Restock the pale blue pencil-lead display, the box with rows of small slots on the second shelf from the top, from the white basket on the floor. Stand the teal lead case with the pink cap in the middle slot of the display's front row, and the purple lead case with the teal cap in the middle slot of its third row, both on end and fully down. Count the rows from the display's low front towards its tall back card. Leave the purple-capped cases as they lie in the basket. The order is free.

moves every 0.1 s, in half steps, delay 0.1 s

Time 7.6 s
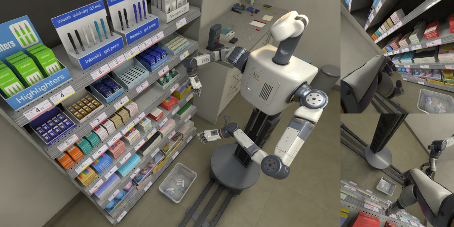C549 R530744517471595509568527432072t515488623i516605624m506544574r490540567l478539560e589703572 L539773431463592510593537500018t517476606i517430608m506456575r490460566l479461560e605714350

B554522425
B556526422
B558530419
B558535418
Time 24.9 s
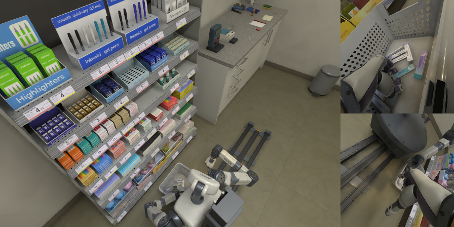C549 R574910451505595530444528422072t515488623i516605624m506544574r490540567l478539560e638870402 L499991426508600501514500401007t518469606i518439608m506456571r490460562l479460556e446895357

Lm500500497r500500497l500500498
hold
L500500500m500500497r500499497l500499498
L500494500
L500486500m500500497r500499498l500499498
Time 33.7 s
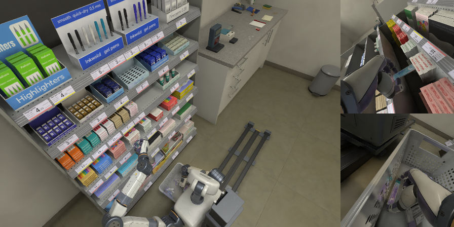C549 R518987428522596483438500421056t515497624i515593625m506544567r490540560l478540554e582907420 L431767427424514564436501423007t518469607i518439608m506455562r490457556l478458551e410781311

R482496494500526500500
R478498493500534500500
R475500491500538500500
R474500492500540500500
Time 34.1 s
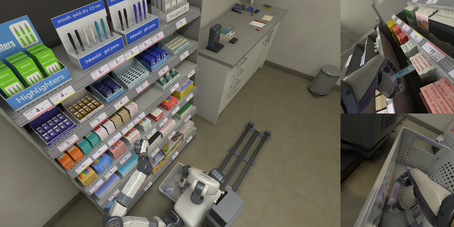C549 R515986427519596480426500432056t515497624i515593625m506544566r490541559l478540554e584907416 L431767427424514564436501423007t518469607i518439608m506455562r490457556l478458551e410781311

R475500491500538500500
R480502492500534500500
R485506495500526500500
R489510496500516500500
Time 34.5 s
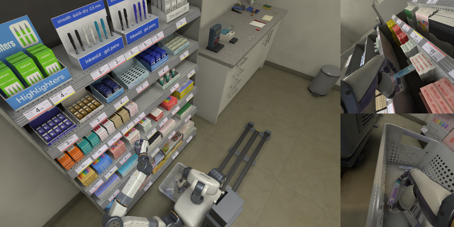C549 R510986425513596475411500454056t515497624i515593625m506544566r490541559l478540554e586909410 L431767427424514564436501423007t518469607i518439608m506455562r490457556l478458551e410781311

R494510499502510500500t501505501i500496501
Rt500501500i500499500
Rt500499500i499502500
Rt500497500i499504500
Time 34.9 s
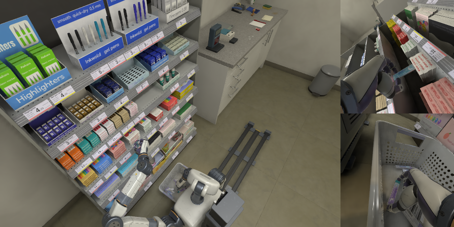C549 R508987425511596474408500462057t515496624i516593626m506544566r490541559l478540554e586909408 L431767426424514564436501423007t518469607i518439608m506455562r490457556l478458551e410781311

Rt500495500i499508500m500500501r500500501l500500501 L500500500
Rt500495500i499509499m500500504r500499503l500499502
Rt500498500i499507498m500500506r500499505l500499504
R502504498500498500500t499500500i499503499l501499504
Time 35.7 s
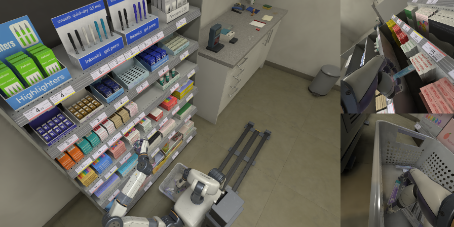C549 R508987424511596475408500461065t515492624i515601625m506544573r490540565l479539559e586909408 L431767427424514564436501423007t518469607i518439608m506455562r490457556l478458551e410781311

R500454500502488502500t500503501r500500497
R498460498503474503500t500501499i500499499m500500504r500499503l500499503
R495472497503464505500t500505498i500496499
R495486497503458505500t500506497i500497498m500500504
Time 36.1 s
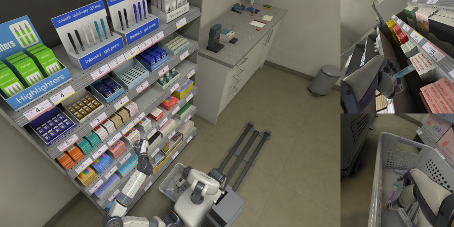C549 R508979424512597477412499453055t515499626i515594627m506544570r490540562l478539557e589908410 L431767427424514564436501423007t518469607i518439608m506455562r490457556l478458551e410781311

R495496495506456507500t500507493
R495502497506456507500t500510487i500495490
R495504497504456507500t501511484i501489483
R495504497503456505500t501511487i501489483
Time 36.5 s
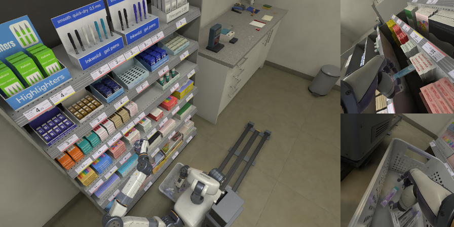C549 R507977424513598484429498430043t515509619i515588624m506544574r490540566l478539560e585907416 L431767427424514564436501423007t518469607i518439608m506455562r490457556l478458551e410781311

R495504495503456505500t501512493i501490490
R495504497503458505500t500507498i500494498
R495504497503458505500t500502499i500497499m500500499r500500499l501501499
R495504497503456505500t500501500i500495500m500499500r500501500l501500500
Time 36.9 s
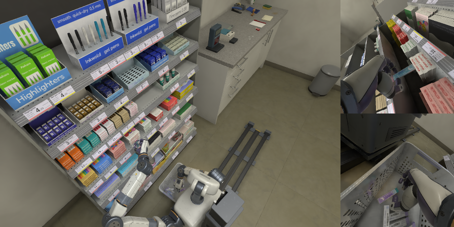C549 R507978423513599490453498412022t517522606i516574608m506544574r490540566l478539560e579907421 L431767427424514564436501423007t518469607i518439608m506455562r490457556l478458551e410781311

R495504497503456505500
R497504497503456505500i500497500m500500501r500500501
R497504497503456503500t500499500
R495502497503456503500t500502500i500497499m500500498r500500499l500501498
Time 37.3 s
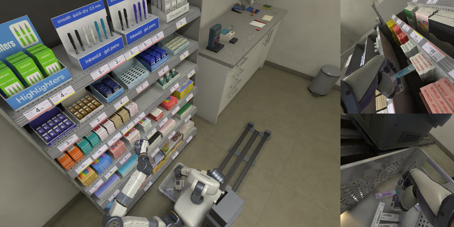C549 R506979423511599496481499402018t517523606i517570608m506543574r490540566l479539560e573906425 L431767427424514564436501423007t518469607i518439608m506455562r490457556l478458551e410781311

R495504497501456504500t500499500i500499500m500500499r499500500l500501500
R495504495500456502500t500502499i500497499m500500499r500500499l500500499
R495508497500458500500t501500500i500501500m500500501r500500501l500500501
R496512499500462500500
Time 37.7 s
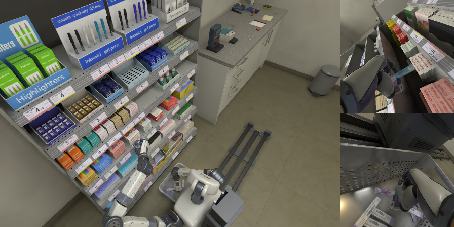C549 R505980422509600501512500401017t516523606i517568608m506543573r490540566l479539559e567905427 L431767427424514564436501423007t518469607i518439608m506455562r490457556l478458551e410781311

R498520498500468500500
R498524498500476500500
R500528498500482500500
R498522498500490500500
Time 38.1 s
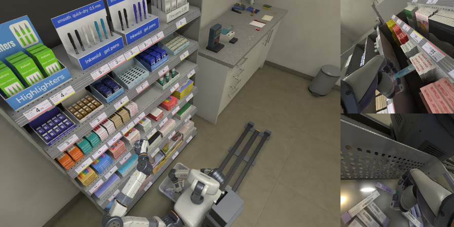C549 R504983422509600503534500406017t517524606i517569607m506543574r490540566l479539560e560904428 L431767427424514564436501423007t518469607i518439608m506455562r490457556l478458551e410781311

R500516498
R498506500500498500500
R500502500
hold
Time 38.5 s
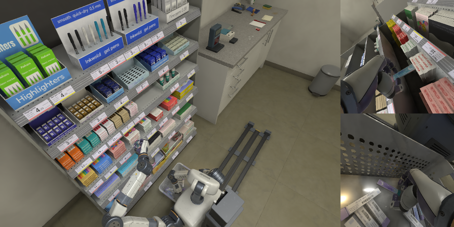C549 R504987422509600503539500408017t517524606i517569607m506543574r490540566l479539560e557904428 L431767427424514564436501423007t518469607i518439608m506455562r490457556l478458551e410781311

hold
hold
R500504500
R500508500
R502510500500500502500
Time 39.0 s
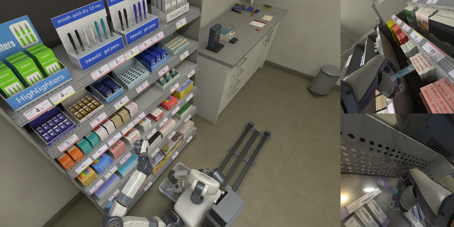C549 R504987422508600503539500408017t517524606i517569607m506543574r490540566l479539560e557904428 L431767427424514564436501423007t518469607i518439608m506455562r490457556l478458551e410781311

R502508500
R504510501502498500500
R502510502
R500510500
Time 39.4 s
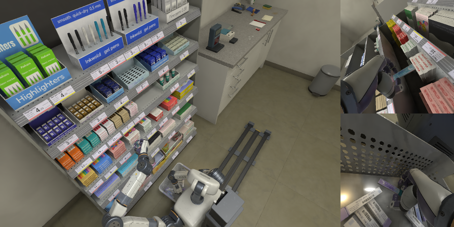C549 R505989422508600504540500408017t517524606i517569607m506543574r490540566l479539560e557905427 L431767427424514564436501423007t518469607i518439608m506455562r490457556l478458551e410781311

R500508500
R500508500
R500508500
R500508500
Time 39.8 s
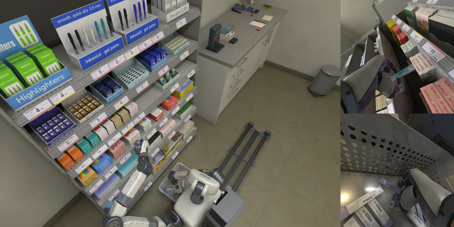C549 R505991422508600504540500408017t517524606i517569607m506543574r490540566l479539560e556905427 L431767427424514564436501423007t518469607i518439608m506455562r490457556l478458551e410781311

R500508500
R500500500
Rt499500501
hold
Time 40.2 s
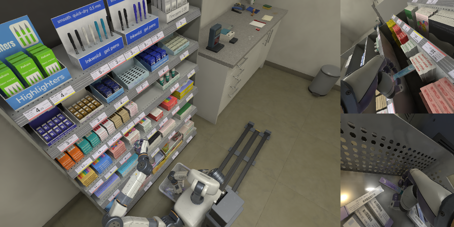C549 R504991422508600504540501408017t518524606i517569607m506543574r490540566l479539560e555905427 L431767427424514564436501423007t518469607i518439608m506455562r490457556l478458551e410781311

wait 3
Rt500505500i500495501
hold
Ri501495500
R500504500i501495500
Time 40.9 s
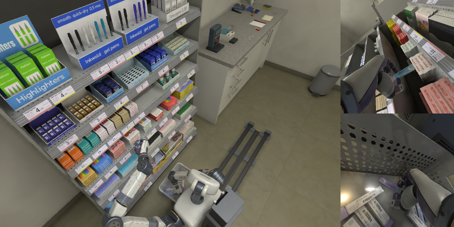C549 R504991422508600504540500408011t517528607i517565608m506543574r490540566l479539560e555905427 L431767427424514564436501423007t518469607i518439608m506455562r490457556l478458551e410781311

Rt501501500i501495500
R500502500t500502500i500495500
Rt500503500i500495500
Rt500500499i500499499r500500499
Rt500502498i500497498m500500498r500500497l500500498
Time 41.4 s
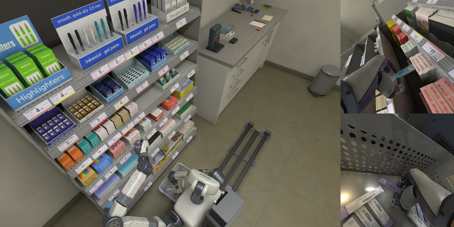C549 R504991422508600504540500408007t517530607i518561608m506543574r490540566l479539560e555905427 L431767426424514564436501423007t518469607i518439608m506455562r490457556l478458551e410781311

Rt501504497i501496497m500500497
R500502500i501496498m500500497r500500497l501500497
Rt500505498i501495498m500500497r500500497 Lt499497497
R502504500i501494498m500500497r500500497l501501498
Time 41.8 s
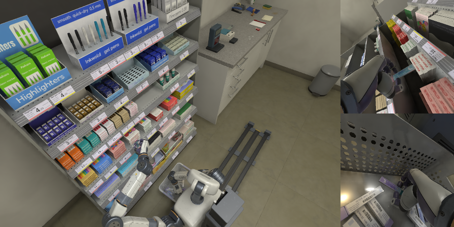C549 R504991422508600504540500408006t518531606i518561607m506543571r490540563l479539558e555905426 L431767426424514564436501423007t518469607i518439608m506455562r490457556l478458551e410781311

Rm500500497r500500497l500500498
Rt499503498m500500497r500500497l500500498
hold
Rm500500497r500501497l500501498
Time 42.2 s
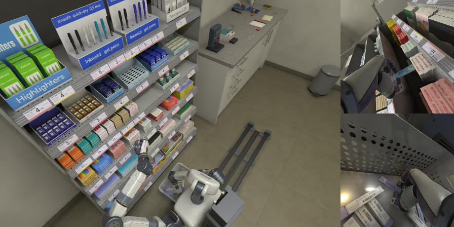C549 R504991422508600504540500408006t518531606i518561607m506543567r490540560l479540555e555905426 L431767426424514564436501423007t517469606i518439608m506455562r490457556l478458551e410781311

L500500500
Rm500500497l500501498
hold
Rm500501498r499501499l500501498
R500500500
R500498500
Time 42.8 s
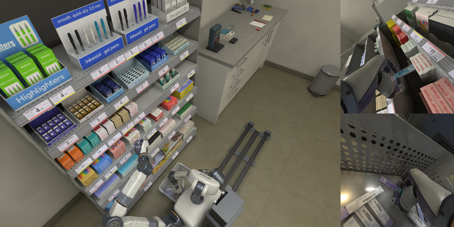C549 R504991422508600504540500408006t518531606i518561607m506544563r490541557l478541552e555905426 L431767426424514564436501423007t517469606i518439608m506455562r490457556l478458551e410781311

R500494500m500501500r500501499
R500486500
R500476500
R502462500
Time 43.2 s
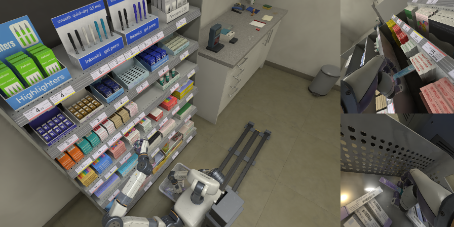C549 R504989422508600504540500408007t518531606i518561608m506545563r490542556l478542551e556905427 L431767426424514564436501423007t517469606i518439608m506455562r490457556l478458551e410781311

R502448500 L502500500
R500428500
R500410502
R498392502498500502500e534484531
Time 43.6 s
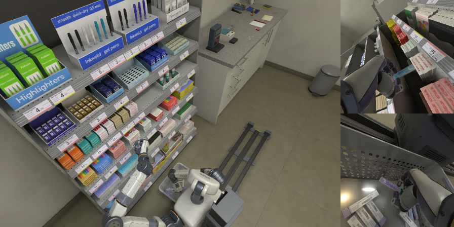C549 R505978422508600504540501408007t518531606i518561608m506545563r490542556l478542551e561904429 L431767426424514564436501423007t517469606i518439608m506455562r490457556l478458551e410781311

R499380504501502504500e531464559
R496372511501504506500e529442584
R495370515500506510500e527436582
R491370523500510516500e529436574
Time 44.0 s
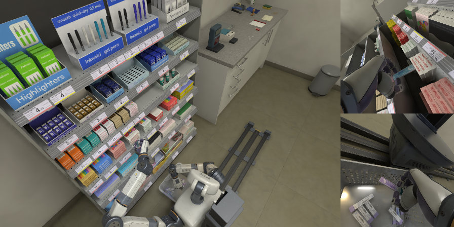C549 R504954423504600505538503408007t518531606i518561608m506545563r490542556l478542551e568897440 L431767426424514564436501423007t517469606i518439608m506455562r490457556l478458551e410781311

R486372528501514522500e533444556
R481374535502516526500
R479376535502518528500
R480376537503518530500
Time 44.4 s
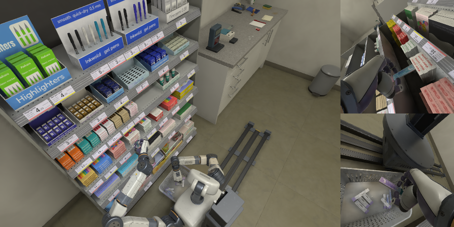C549 R501929429489599507529510405007t518531606i518561608m506545563r490542556l478542551e574886451 L431767426424514564436501423007t517469606i518439608m506455562r490457556l478458551e410781311

R480376537503518532500
R480378537505516532500
R480376537505518530500
R480376537503518530500
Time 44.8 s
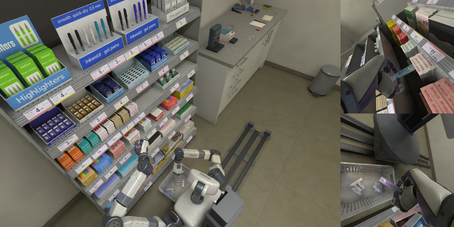C549 R496904436470594512515518403007t518531606i518561608m506545563r490542556l478542551e579879457 L431767426424514564436501423007t517469606i518439608m506455562r490457556l478458551e410781311

R480376537503518532500
R478378538505516532500
R478378538505516530500
R479378535503516530500 Lt499497499i502507496
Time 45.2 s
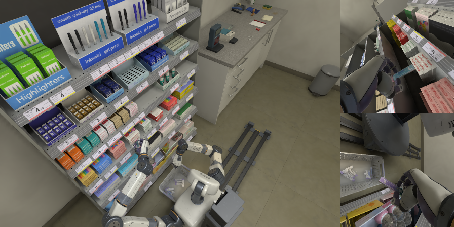C549 R492879444453586520499522402007t518531606i518561608m506545563r490542556l478542551e581871461 L431767426424514564436501423007t517469606i518439608m506455562r490457556l478458551e410781311

R479378535503518532500
R479380535505518532500
R478378538505518532500
R479380535505516530500
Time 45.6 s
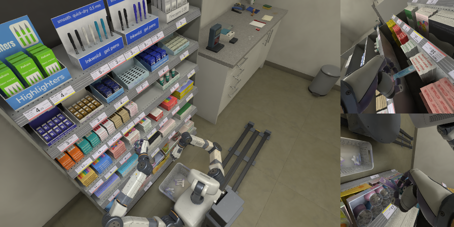C549 R487855451439574528483522404007t518531606i518561608m506545563r490542556l478542551e579865465 L431767426424514564436501423007t517469607i519439608m506455562r490457556l478458551e410781311

R479380535505516530500
R479380535505516532500
R477382536505518532500t498503499i501493497r500501500
R477380536505518532500
